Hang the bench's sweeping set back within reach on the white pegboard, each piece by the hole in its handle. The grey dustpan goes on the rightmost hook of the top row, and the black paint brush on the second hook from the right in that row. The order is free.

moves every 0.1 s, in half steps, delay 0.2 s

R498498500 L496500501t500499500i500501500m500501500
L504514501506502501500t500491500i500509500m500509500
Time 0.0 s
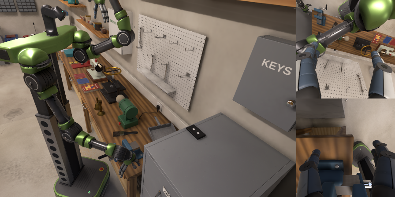C533 R487770434501600500419501441126t500425646i512574647m488574647e391705453 L423553572500600500431500573126t500575645i512426647m488426647e467575550

L514536500513504504500t500488500i500512500m500512500
L531568497525508506500t500489500i500511500m500511500
L546598493536512506500t500489500i500511500m500511500
L558618489544516505500t500489500i500511500m500511500
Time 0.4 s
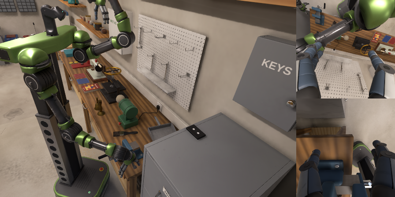C533 R487770434501600500419501441126t500425646i512574647m488574647e391705453 L424555572499600504432497574112t500566646i512436647m488436647e468577548

L563630486546520501500t500489500i500511500m500511500
L565632484545522499500t500489500i500511500m500511500
L565634484541526497500t500489500i500511500m500511500
L566634482537526494500t500489500i500511500m500511500
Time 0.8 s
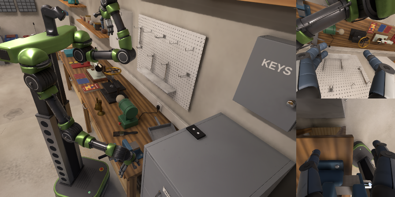C533 R487770434501600500419501441126t500425646i512574647m488574647e391705453 L433573571498597525439478576087t500553646i512448647m488448647e470600533

L566634482536528492500t500489500i500511500m500511500
R497498504 L566634480534530491500t500489500i500512500m500512500
L566634480530532493500t500488500i500512500m500512500
L564636480528532492500t500496499i500503499m500503499
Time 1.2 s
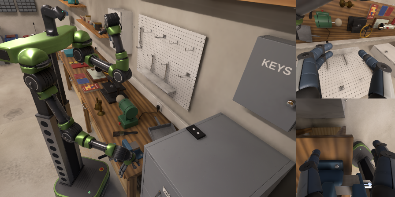C533 R487770434501600500419501441126t500425646i512574647m488574647e390705453 L444594568505589545449464578061t500540646i512461647m488461647e464631521

L562636480526534492500t500485497i500511498m500511498
L560638481523534494500t500496499i500503499m500503499
L560638481521536493500t500487497i500510498m500510498
L557638483519536495500t500503501i500499501m500499501
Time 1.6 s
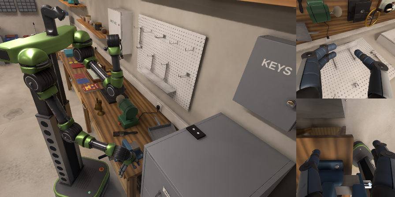C533 R487770434501600500419501441126t500425646i512574647m488574647e390705453 L455615565517581557461453579039t500527645i512472646m488472646e451660521

L558640481519538495500
L556640481517538497500
L554640478515540496500t500503501
L551640476508538499500
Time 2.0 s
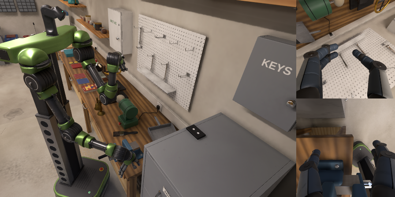C533 R487770434501600500419501441126t500425646i512574647m488574647e391705453 L465636562531573561475444579037t500527645i512473646m488473646e435684529

L547640473506538501500
L543642471500536502500
L539642470497534504500
L535642469493530505500
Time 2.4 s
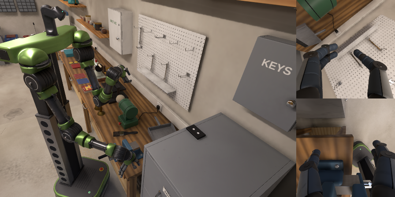C533 R487770434501600500419501441126t500425646i512574647m488574647e391705453 L474658558543569558491440579039t500529646i512472647m488472647e418700542

L532644467489526508500
L528644466484524510500
L522644463482520511500
L518644462480518513500
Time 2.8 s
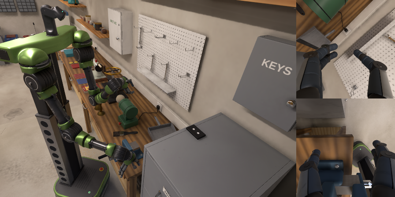C533 R487770434501600500419501441126t500425646i512574647m488574647e391705453 L480680553549572548505442581040t500529646i512472647m488472647e405707553

L516644462477514515500
L514644462473510516500
L510642461473506518500
L508644461470500520500
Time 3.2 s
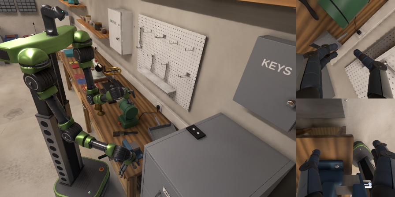C533 R487770434501600500419501441126t500425646i512574647m488574647e391705453 L484703547548580536517451586040t500529646i512472647m488472647e398709560

L506644462470496523500
L503644466470492525500
L501646470469488527500
L498644475471484532500
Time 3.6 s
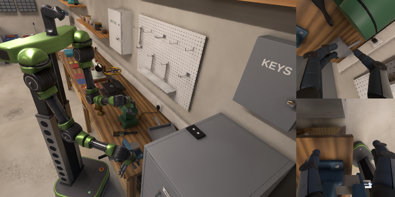C533 R487770434501600500419501441126t500425646i512574647m488574647e391705453 L485725540539589523521467592040t500529646i512472647m488472647e396710563

L495644481470480534500
L492638487472476536500
L487632492474474536500
L486614498476474535500
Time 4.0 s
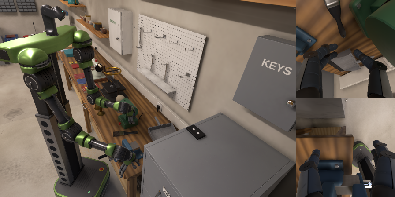C533 R487770434501600500419501441126t500425646i512574647m488574647e391705453 L485748536522597511517485597040t500529646i512472647m488472647e399709562

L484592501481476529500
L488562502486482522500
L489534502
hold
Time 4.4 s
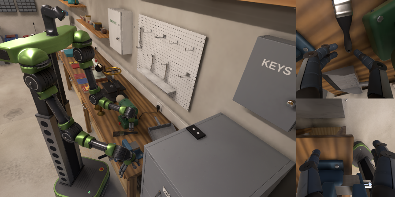C533 R487770434501600500419501441126t500425646i512574647m488574647e391705453 L483766535504600501505499600040t500529646i512472647m488472647e404708560

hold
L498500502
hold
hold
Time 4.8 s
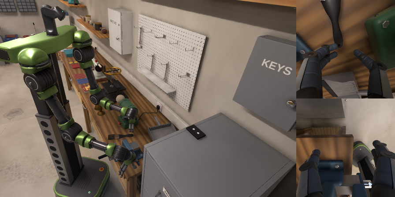C533 R487770434501600500419501441126t500425646i512574647m488574647e391705453 L482769535500600499502501600040t500529646i512472647m488472647e406708560

L488510496
L477522490498498500500
L464540482498496500500
L459552479498492500500
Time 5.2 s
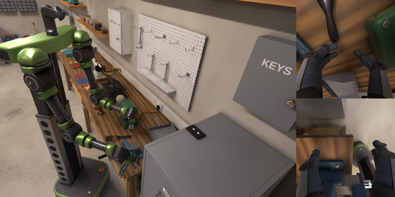C533 R487770434501600500419501441126t500425646i512574647m488574647e391705453 L481770535500600499502501600040t500529646i512472647m488472647e406708560

L462558482
L472556487500494500500
L481548493500494500500
L488536496
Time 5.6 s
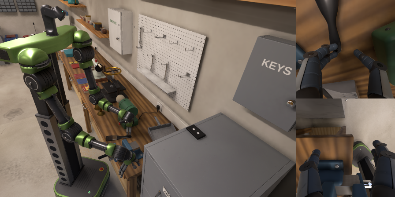C533 R487770434501600500419501441126t500425646i512574647m488574647e391705453 L476778532500600498499502600040t500529646i512472647m488472647e403708560

L490534500
Li500494504
Li500492505m500497502
L490530509504500503500i500490506m500496502
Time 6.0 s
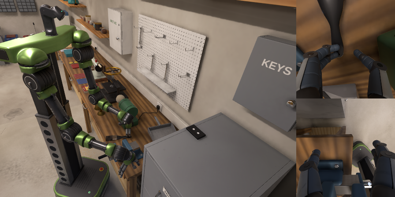C533 R486770434501600500419501441126t500425646i512574647m488574647e391705453 L475780530501600496496504600035t500529646i512478642m488475645e404708560

Li500489507m500495503
Li500487507m500494503
L490526509i500486508m500493503
L491508507i500485508m500493503
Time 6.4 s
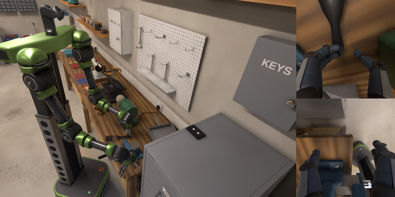C533 R486770434501600500419501441126t500425646i512574647m488574647e391705453 L475780530501600495496505600035t500529646i512478642m488475645e404708560

L489490504i500484508m500493503
L484480499i500483507m500494502
L477476490508500501500i500483506
L465480478i500487503m500502499
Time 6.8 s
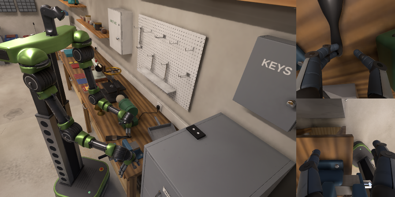C533 R487770434501600500419501441126t500425646i512574647m488574647e391705453 L475779530500600496496504600040t500529646i512474647m488469648e403708560

L456488469508498501500i500498499m500504498
L456508471i500509496
L463524476i500511496
L476532484502500500500i500509497
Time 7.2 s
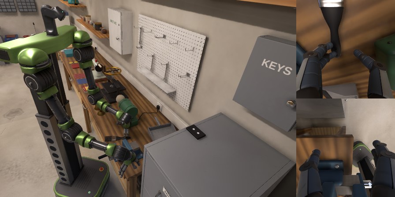C533 R487770434501600500419501441126t500425646i512574647m488574647e391705453 L470776527500600499495501600046t500529646i512461651m488471647e401709560

L487530492
L492528497
L491532503i500502499
L491530505m500496503
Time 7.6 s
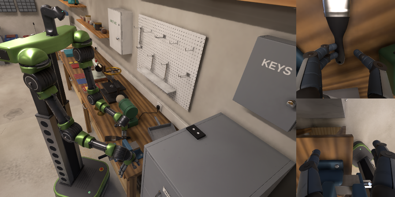C533 R487770434501600500419501441126t500425646i512574647m488574647e391705453 L467779524500600500495500600039t500529646i512471647m488475645e401709559

Lm500494505
Lm500492506
Lm500491507
L492526511505500505500i500499501m500489508
Lm500488508
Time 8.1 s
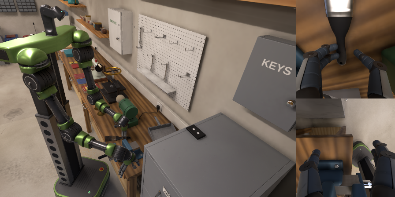C533 R486770434501600500419501441126t500425646i512574647m488574647e391705453 L467780523501600499495501600037t500529646i512473646m488477642e401709559

Lm500486508
L492524511t500503500i500497500m500482508
L492508509m500480508
L493490507m500478508
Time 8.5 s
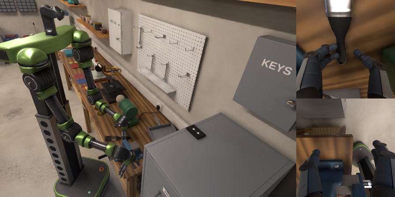C533 R486770434501600500419501441126t500425646i512574647m488574647e391705453 L467780523501600498495502600037t500529646i512472647m488477643e401709559

L490482500505506505500m500478507
L493474491506512503500m500493501
L490472484502516502500m500508497
L489482482502516502500m500511496
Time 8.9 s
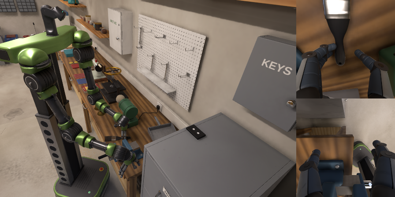C533 R487770434501600500419501441126t500425646i512574647m488574647e391705453 L466779524499600500496500600051t500532646i512469647m488457651e400709559

L490492486500512502500m500508497
Lm500504498
hold
hold
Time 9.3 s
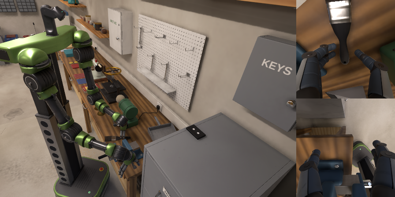C533 R486770434501600500419501441126t500425646i512574647m488574647e391705453 L465776521498600501504499600046t500532646i512469647m488468647e400709559

hold
hold
hold
hold
L497500504
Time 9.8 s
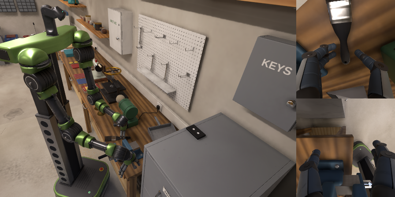C533 R487770434501600500419501441126t500425646i512574647m488574647e391705453 L465776521498600501505499600045t500532646i512469647m488469647e400709558

L497500504
hold
hold
L500520500498500498500t500497500i500503500m500503500
L503538496496500497500t500495499i500504499m500504499
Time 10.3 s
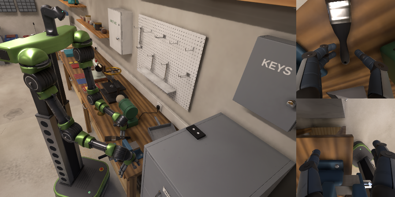C533 R487770434501600500419501441126t500425646i512574647m488574647e391705453 L465776521498600501505499600045t500532646i512469647m488469647e400709559

L503546496494500497500t500498500i500503500m500503500
L503538496t500494499i500504499m500504499
L500524500t500501500i500500501m500500501
Li500499500
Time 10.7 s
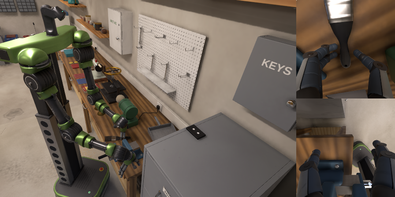C533 R487770434501600500419501441126t500425646i512574647m488574647e391705453 L465781521499600499505501600039t500528645i512472646m488472646e400709558

Lm500499500
Lt500503501i500499500
Lm500498500
Lt500503502
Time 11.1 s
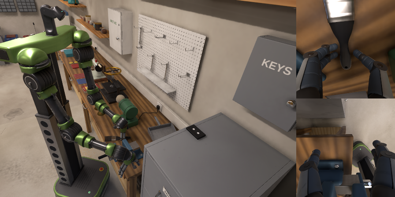C533 R486770434501600500419501441126t500425646i512574647m488574647e391705453 L465782520500600499504501600038t500528644i512472646m488473646e401708558

Lt500499502i500503501m500503501
L500504502t500497501i500504500
L500500502498500500500i500505500m500504500
Lt500496500i500505500m500506500
Lt500495500i500505500
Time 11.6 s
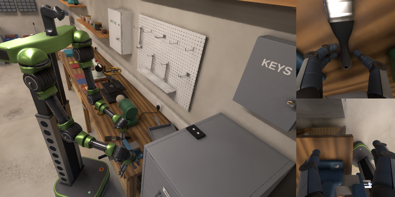C533 R486770434501600500419501441126t500425646i512574647m488574647e391705453 L465782520500600499504501600036t500527645i512474647m488474647e401708558

L498502500i500505500m500505500
L498506500t500496500i500505500m500505500
Lt500495500i500505500m500505500
Lt500498500i500501500m500505500
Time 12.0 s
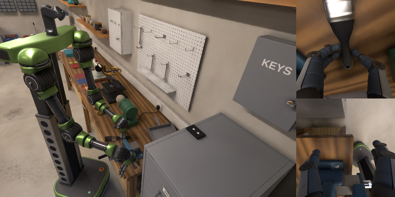C533 R487770434501600500419501441126t500425646i512574647m488574647e391705453 L466782521500600499504501600028t500524645i512480647m488479647e400709558

Lt500501500i500499500m500505500
Lm500503500
Lt500489497i500510497m500508497
Lt500477491i500518493m500515493
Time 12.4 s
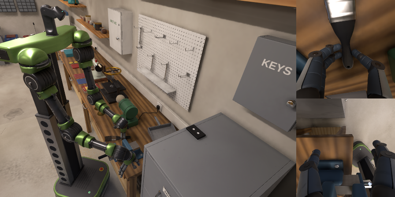C533 R486770434501600500419501441126t500425646i512574647m488574647e391705453 L466782520500600499504501600025t500524645i512481647m488484647e401708558

Lt500469486i500523490m500521490
hold
hold
L496494501t500473488
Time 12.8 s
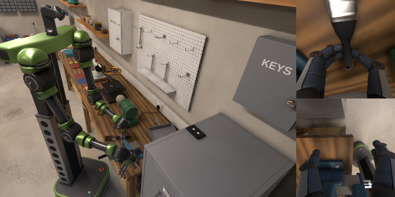C533 R487770434501600500419501441126t500425646i512574647m488574647e391705453 L466782520500600499504501600020t500522644i512484646m488486646e401709558

L496484501
L496468501
L500448500498502498500t500475490i500519492m500519492
L507426495496508487500t500481493i500515494m500515494
L518406491490516474500t500480493i500516494
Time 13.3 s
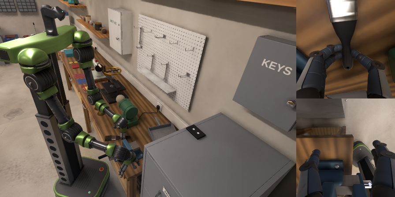C533 R487770434501600500419501441126t500425646i512574647m488574647e391705453 L465781520500600499504501600020t500522644i512484646m488486646e400709559

L526386488488520462500t500477491i500518493m500518492
L534370489487522455500t500474489i500520491m500520491
L537358494489518456500t500473488i500522490m500521490
L541352499489514456500
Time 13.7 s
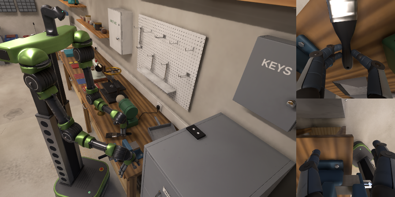C533 R487770434501600500419501441126t500425646i512574647m488574647e391705453 L468768519510599494511504599020t500522644i512484646m488486646e396710562

L542350503491508458500
L543352509492504460500
L544352513492500462500
L547352520493498466500
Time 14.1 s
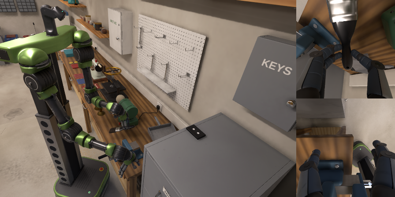C533 R487770434501600500419501441126t500425646i512574647m488574647e391705453 L475746518532594487521507598020t500521644i512484646m488486646e391710566

L549352524495496469500
L550354528497494471500
L549358534498494473500
L550358539500494476500
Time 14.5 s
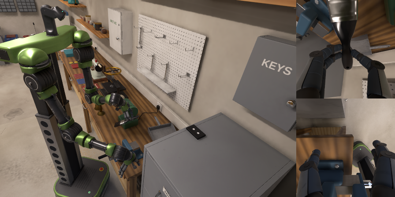C533 R487770434501600500419501441126t500425646i512574647m488574647e391705453 L483723520549586483522506597019t500521644i512484646m488486646e393710564

L549358545502496478500
L549360550505498481500
L548362556509500481500
L547364562511502484500
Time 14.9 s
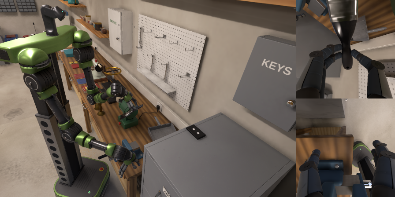C533 R487770434501600500419501441126t500425646i512574647m488574647e391705453 L491701525560578485520504598019t500521644i512484646m488486646e400709559

L546364568514502486500
L545366574518502489500
L544370580521502493500
L543372584525502496500
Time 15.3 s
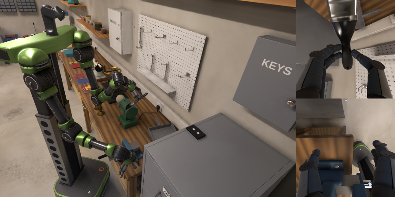C533 R487770434501600500419501441126t500425646i512574647m488574647e391705453 L499680534567573488521498598019t500521644i512484646m488486646e412705554

L542376588527502498500
L542376592528502501500
L539380594530500503500
L539380596530500505500
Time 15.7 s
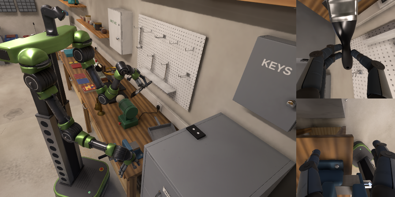C533 R487770434501600500419501441126t500425646i512574647m488574647e391705453 L506660547569573495522486596019t500521644i512484646m488486646e428698550

L539380598529498507500
L539380598529498511500
L538380599528496513500
L538382599528496515500
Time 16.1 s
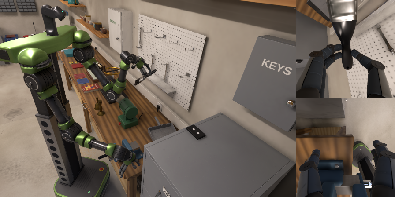C533 R487770434501600500419501441126t500425646i512574647m488574647e391705453 L513642561567574506523472593019t500521644i512484646m488486646e445687550

L537382599527496519500
L536382601525498520500
L534380601524500524500
L532382600522500524500
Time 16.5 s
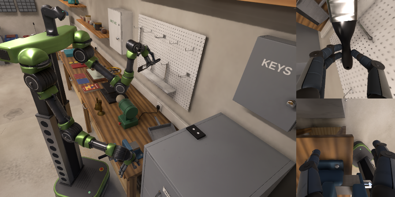C533 R487770434501600500419501441126t500425646i512574647m488574647e391705453 L520624577560578519524460588019t500521644i512484646m488486646e460671555

L528394590520502524500
L522412577515502521500
L512442551510502514500
hold
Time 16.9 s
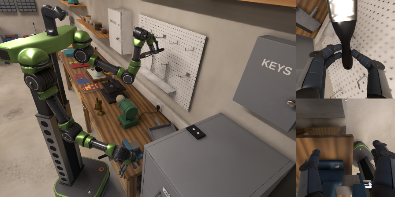C533 R487770434501600500419501441126t500425646i512574647m488574647e390705453 L525606592549582528530453583019t500521644i512484646m488486646e472652563

hold
L498494502
hold
hold
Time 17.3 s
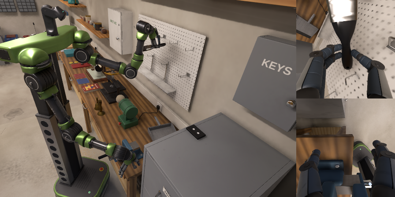C533 R487770434501600500419501441126t500425646i512574647m488574647e390705453 L527600599544584531534452581019t500521644i512484646m488486646e475644568

L500488486502500500500
L505478470t500474489i500523489m500522489
L510466449504498501500
L513458435504498503500
